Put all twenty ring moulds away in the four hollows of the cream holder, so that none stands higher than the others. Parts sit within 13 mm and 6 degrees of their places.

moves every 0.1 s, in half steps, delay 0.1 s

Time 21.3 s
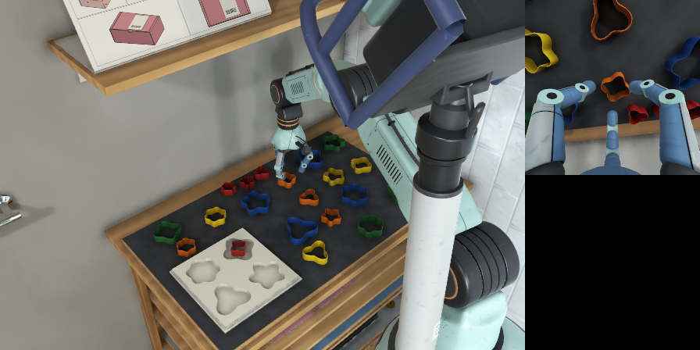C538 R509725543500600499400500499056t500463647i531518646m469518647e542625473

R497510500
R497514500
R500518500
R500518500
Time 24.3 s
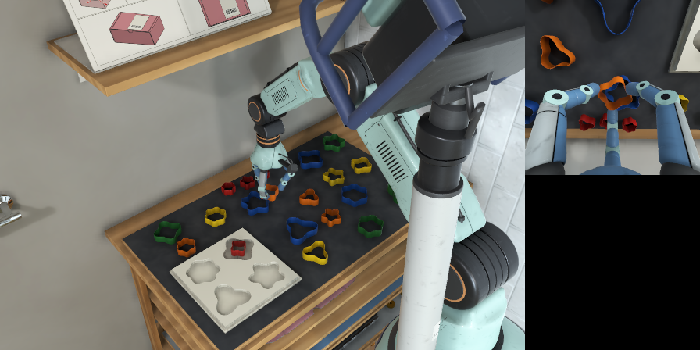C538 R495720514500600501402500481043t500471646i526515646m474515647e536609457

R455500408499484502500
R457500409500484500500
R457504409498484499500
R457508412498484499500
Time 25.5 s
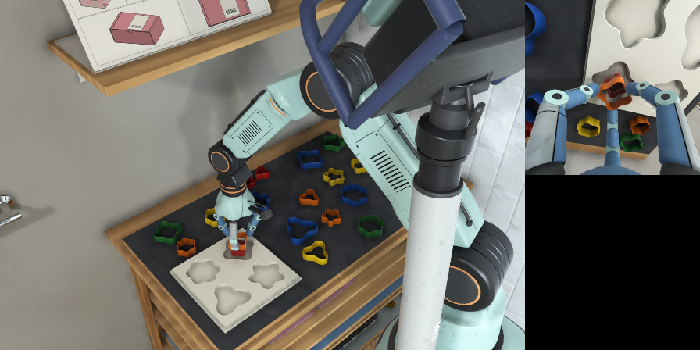C538 R475724475500600501410500457043t500471646i526515646m474515647e525601438

hold
Ri496498499
hold
hold
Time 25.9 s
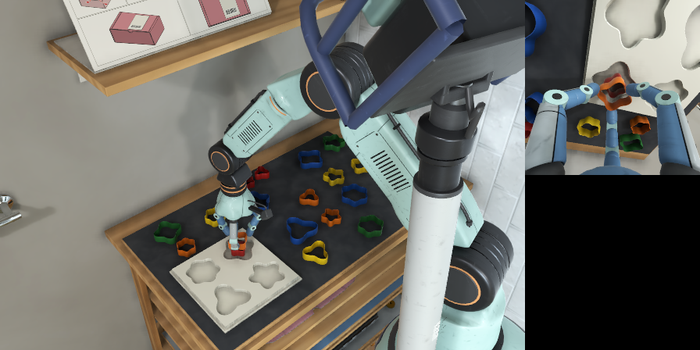C538 R475724475500600501410500457043t500470646i525516646m473514646e525601438

R501502498i497497499m506498498
R501502498500498500500
R500504500
R500508500500498500500
R500514500
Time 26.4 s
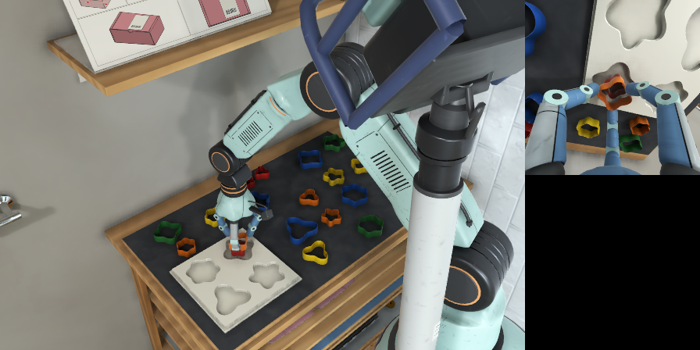C538 R476724475500600501410500456043t500470646i526515646m474515646e525601438

R500516500
R500516500
R501518498
R501516498m504497499
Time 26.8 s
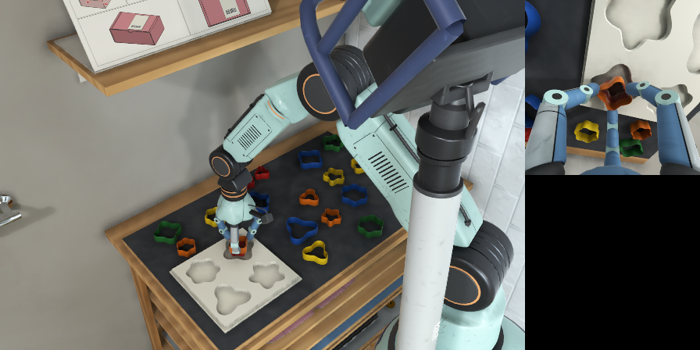C538 R476727475500600501410500456043t500470646i526515646m474515646e524603439

R500510500
R500504500
R500502500
hold
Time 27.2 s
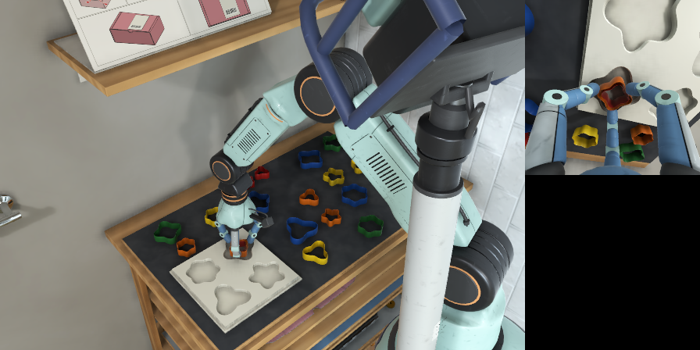C538 R476730475500600501410500456044t500470646i526515646m474515646e523604440

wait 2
R500502500t500502500i498499500m502499500
Rt500499500i499500500m501500500
R500502500t500498500i502501500m498501500
Rt500497500i503501500m497501500
hold
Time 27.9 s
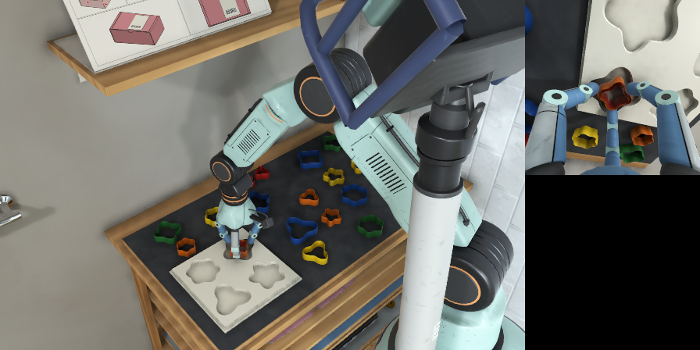C538 R476730475500600501410500456046t500469647i527515646m473515647e523604440

Rt500498500i501501500m498501500
Ri501501500m499501500
R500496500t500499500
R500492500
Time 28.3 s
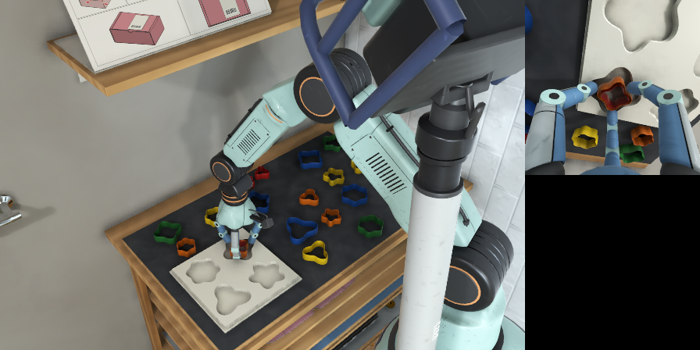C538 R476730475500600501410500456051t500466647i529517646m471517647e523604440

R500484500
R500480500
R499476504
R498476511500502500500t500501500m501500500
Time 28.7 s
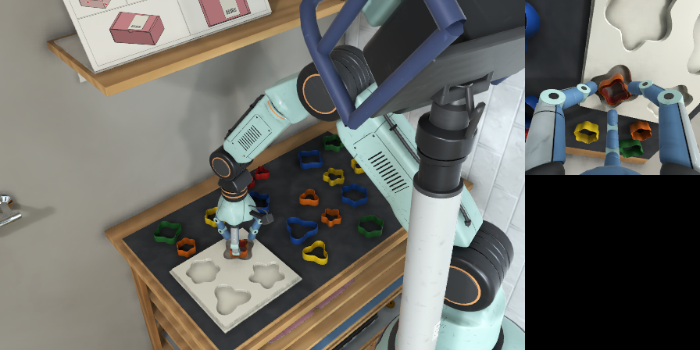C538 R476727475500600501410500456052t500466647i529517646m471517647e524603439

R495478530500506500500t500504499i495497499m505497499
R492482549500512500500t500501500i500500501m501500500
R488488572500516500500t500503499i496498499m504497499
R484492592500520500500t500499501i501501501m499501501
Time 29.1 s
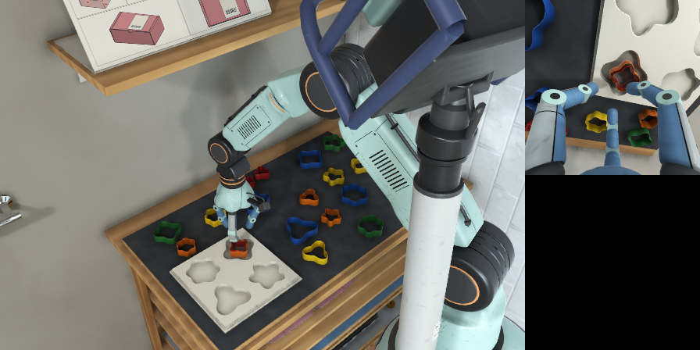C538 R474722483500600501408500461047t500468646i528516646m473516646e525603441

R481498603500522500500m499501500
R482502609500522500500
R482504612500524500500
R482506609502524501500
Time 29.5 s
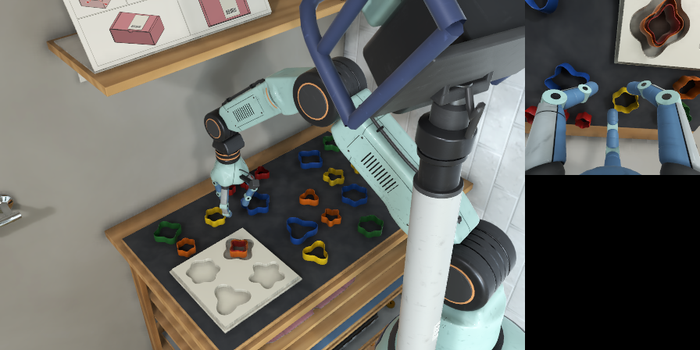C538 R471722505500600500403500477048t500467647i528516647m472516646e524613451

R483508605502522501500
R483510599502520501500
R484512582502518501500
R487510560502514501500
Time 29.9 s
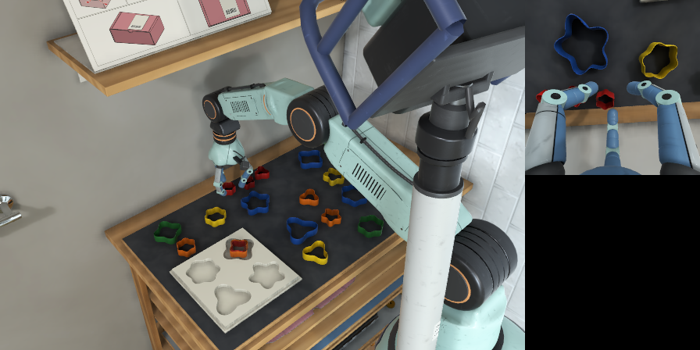C538 R468723527500600499400500493049t500467647i528516647m472516646e521633463

R493506536
R497504519502502501500
hold
hold
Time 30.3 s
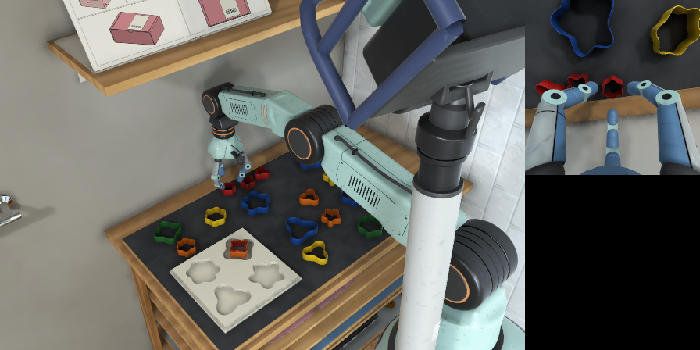C538 R466725534500600499400500498049t500467647i528516647m472516646e520647468

hold
hold
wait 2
R497502500503500500500
R497506500
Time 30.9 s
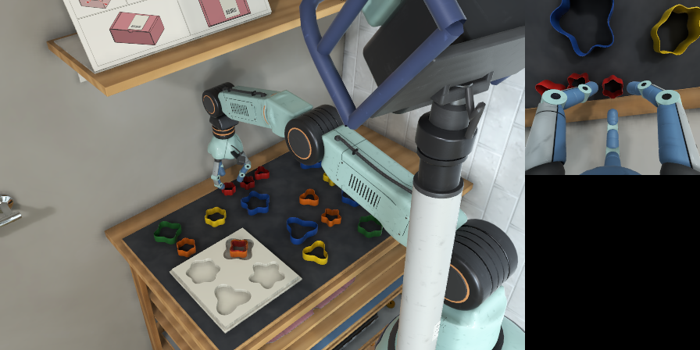C538 R466725534500600500400500498049t500467647i528516647m472516646e520647468

R498510499
R500514500
R500518500
R500520500
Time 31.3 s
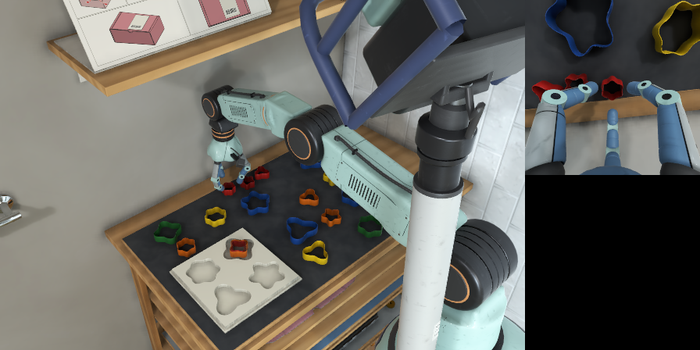C538 R466727534500600501400500498049t500467647i528516647m472516646e520648468

R500518500t500506500i495497500m504498501
R500514500
R500510500t500506499m504497500
R500508500t500506500i495497500m505497500
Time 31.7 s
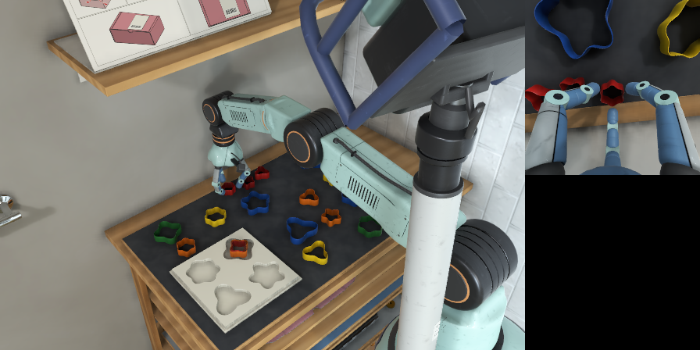C538 R466731534500600501400500498042t500472647i525515647m474515647e520649468

Rt500503500i495497500m505497500
Rt500503499i495497498m505497498
Rt500503498i494497497m506496497
Rm506497497
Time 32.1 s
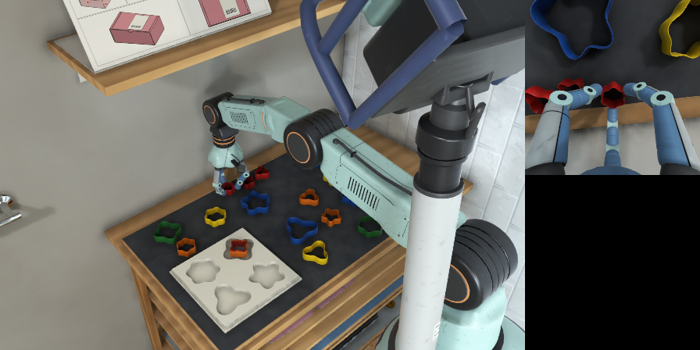C538 R466731534500600501400500498037t500474647i523513648m476514648e520650468

hold
hold
R500496500
R500490500
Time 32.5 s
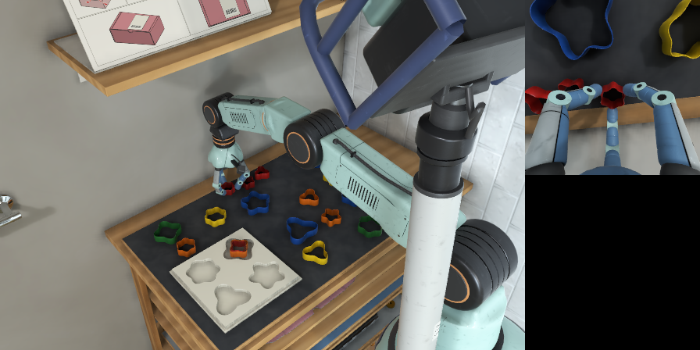C538 R466732534500600501400500498037t500474646i523513647m476513647e520650468

R500480500
R500474500
R498470499
R498468493
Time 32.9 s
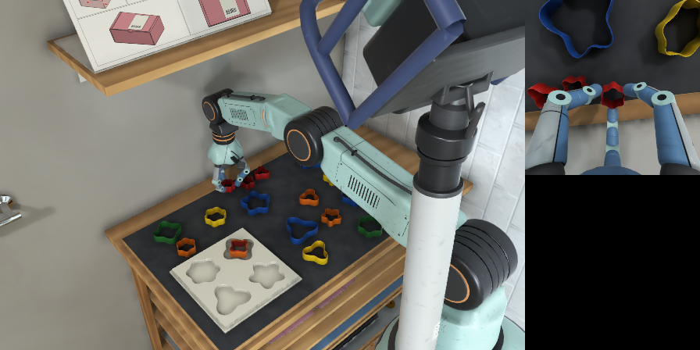C538 R466728534500600501400500498037t500474646i523513647m476513647e520648468

R497470476
R494472458500498500500
R491478434500496500500
R489486416498494499500
